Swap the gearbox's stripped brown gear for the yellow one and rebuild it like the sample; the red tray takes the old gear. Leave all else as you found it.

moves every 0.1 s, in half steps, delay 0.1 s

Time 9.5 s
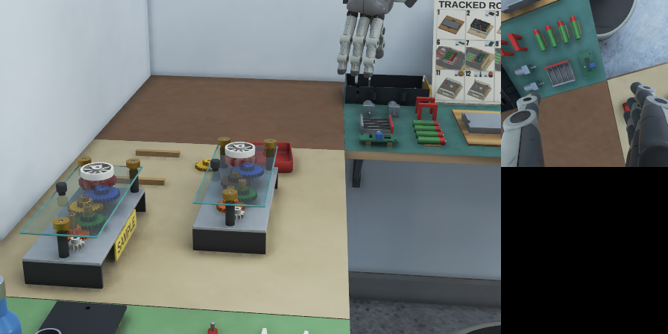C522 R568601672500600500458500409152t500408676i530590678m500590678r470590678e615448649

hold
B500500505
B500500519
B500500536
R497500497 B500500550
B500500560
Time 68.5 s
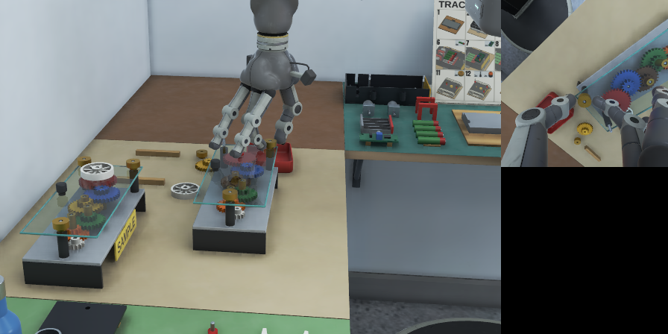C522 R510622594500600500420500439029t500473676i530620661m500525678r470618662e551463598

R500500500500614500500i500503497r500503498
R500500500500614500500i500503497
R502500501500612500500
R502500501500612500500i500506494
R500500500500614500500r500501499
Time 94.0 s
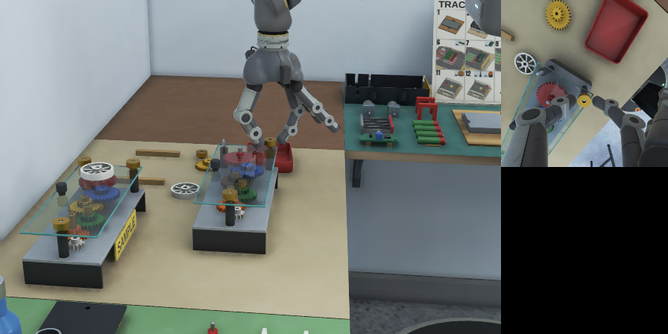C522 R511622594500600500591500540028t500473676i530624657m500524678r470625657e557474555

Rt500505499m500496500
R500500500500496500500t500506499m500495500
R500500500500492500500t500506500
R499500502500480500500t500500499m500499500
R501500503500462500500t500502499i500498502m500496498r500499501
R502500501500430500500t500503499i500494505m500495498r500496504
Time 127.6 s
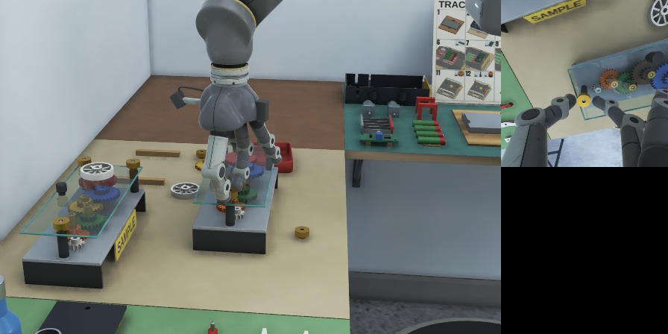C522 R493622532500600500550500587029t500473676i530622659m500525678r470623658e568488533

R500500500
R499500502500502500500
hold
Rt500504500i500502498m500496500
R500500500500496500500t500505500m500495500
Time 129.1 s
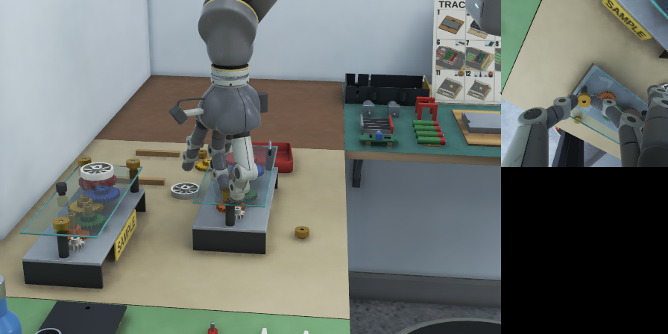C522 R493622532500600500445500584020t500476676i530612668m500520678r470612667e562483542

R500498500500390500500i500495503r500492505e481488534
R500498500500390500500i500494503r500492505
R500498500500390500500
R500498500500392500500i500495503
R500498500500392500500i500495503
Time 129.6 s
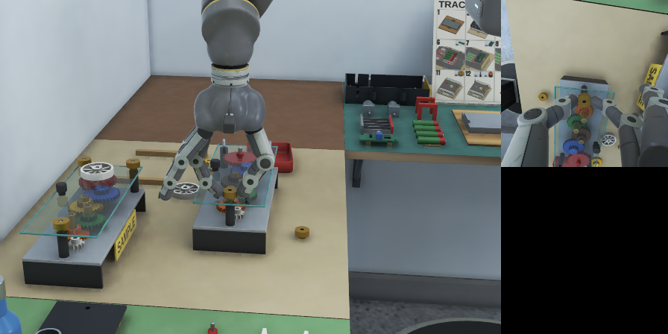C522 R493622532499600500400499493020t500477675i530602673m500520678r470601674e556479552

R500498500501390498500
R500498500501390498500
R502498501500390500500
R502498501500390500500
R502498501500390500500
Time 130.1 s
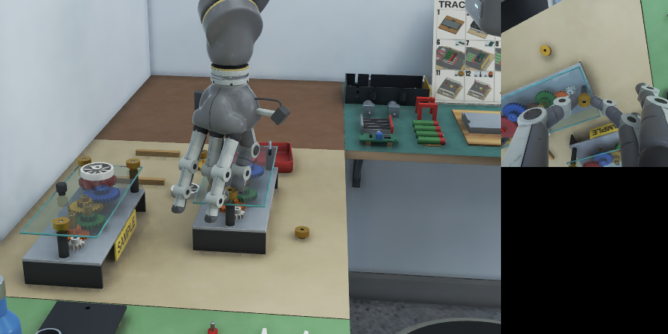C522 R493622532499600500458500409020t500477675i530598676m500520678r470600674e550478563

R502498501500390500500
R502498501500390500500
R502500501501390498500
R501500503501390498500
R501498503500398500500
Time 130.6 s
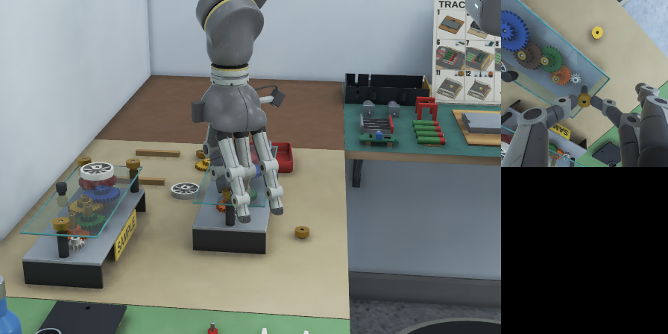C522 R493622532500600500568500426020t500477675i530598676m500520678r470600674e544481576

R501498503500438500500
R501498503500480500500
hold
hold
R501498503500508500500t500504499m500494498
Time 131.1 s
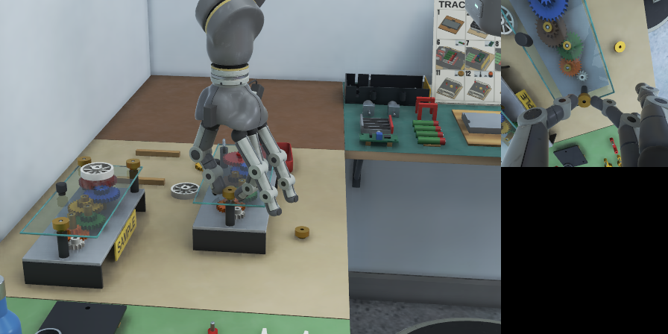C522 R493622532500600500586500449020t500477675i530598676m500520678r470600674e543481579

R502498501500518500500t500499500m500499500e507494488
R500498500500556500500t500498500m500501500
R500500500500596500500t500497500m500503500
R500500500500612500500
R500500500500614500500
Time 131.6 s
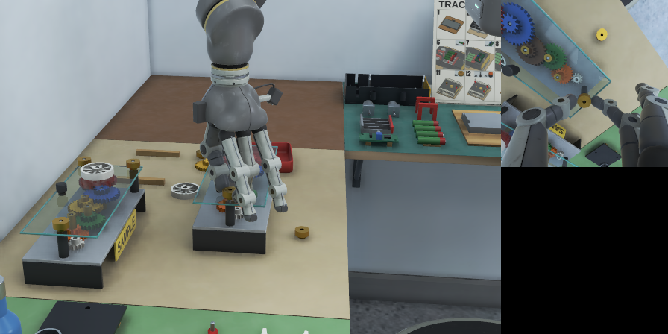C522 R493622532500600500539500408026t500474676i530598676m500523678r470600674e546479572

R500500500500614500500i500505497m500501500r500504497
R500498500500614500500i500513492m500501500r500512493
R498498499500614500500i500516491m500501500r500515491
R500500500500614500500i500516489r500515490
R500500500500614500500i500514489
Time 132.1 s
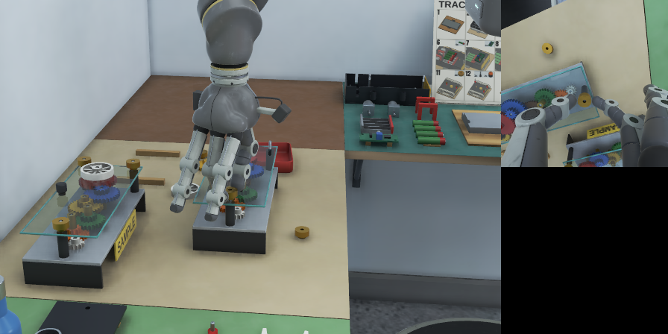C522 R493622532500600500435500424028t500473676i530613667m500524678r470614666e551478562

R500500500500612500500i500511491r500505496
R500500500500612500500r500505496e523504455
R501500503500612500500i500504496r500505495
R502498501500612500500i500502498r500505495
R502500501500612500500r500505496
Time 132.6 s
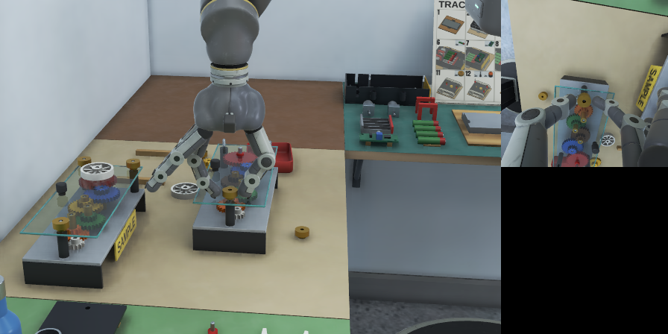C522 R493621532500600500401500512028t500473676i530623658m500524678r470620661e556479553

R500500500500612500500r500503497
R499500502500614500500
R500500500500612500500r500505496
R502500501500612500500r500503497
R502500501500612500500
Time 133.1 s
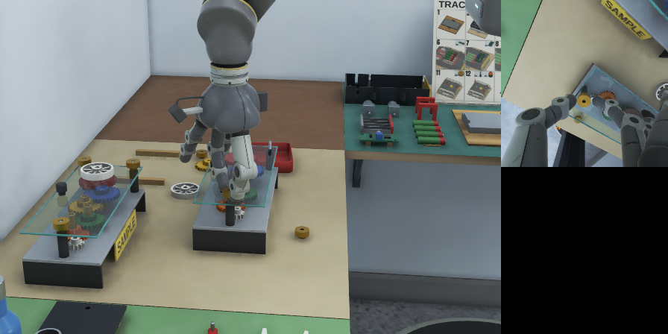C522 R493621532500600500466500594028t500473676i530624657m500525678r470620661e562482542

R500500500502612501500r500505496
R500502500502612501500r500503497e532532454
R501500498500606500500r500506495
R500500500500566500500
R499500502
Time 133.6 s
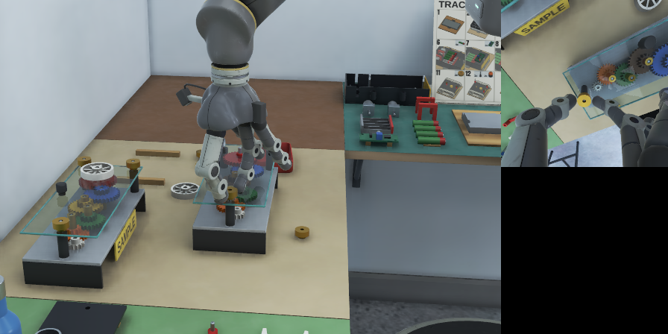C522 R493621532500600500563500578028t500473676i530625657m500525678r470621661e569490531

hold
hold
R500500500500496500500t500504500m500496500
R500500500500492500500m500495500
R500500500500480500500t500504500m500495500
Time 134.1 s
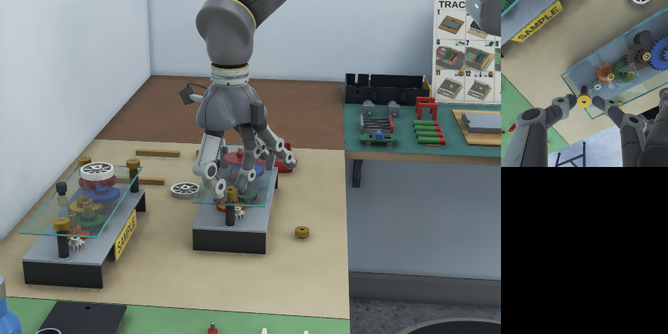C522 R493621532500600500564500577025t500475676i530624657m500523678r470624657e570490530

R500500500500464500500t500499500m500495500
R499498502500432500500t500502499i500499501m500496498
R499500502500402500500t500505498i500496503m500492496r500497502
R500498500500392500500t500509497i500493506m500488495r500492506
R500498500500390500500i500492506m500490496r500490508
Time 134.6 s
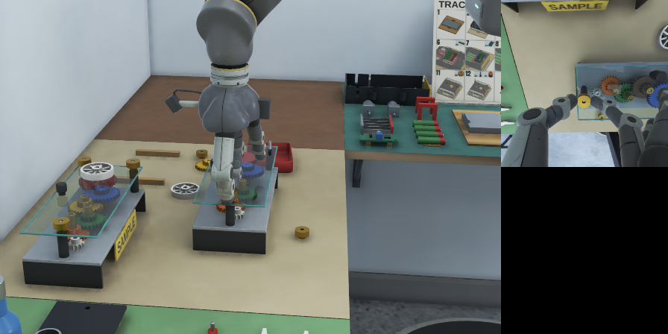C522 R493622532500600500507500600021t500476675i530622658m500520677r470622660e566487535

R500498500500390500500i500492506r500492506
R500498500500390500500t500507498i500492506m500490497r500496503
R500498500498390499500i500492505r500498501
R500498500498390499500i500492505
R500498500500390500500i500492505
